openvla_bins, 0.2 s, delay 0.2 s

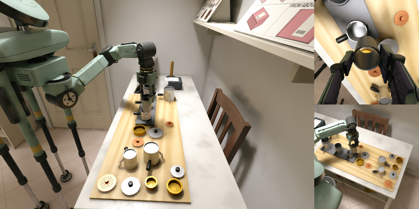R -54 -32 827, -2 86 51, 88 26 -40, 46. Base. Camera 584, 3 -86 -52

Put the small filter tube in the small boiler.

127 134 136 128 128 128 78 128 128 128
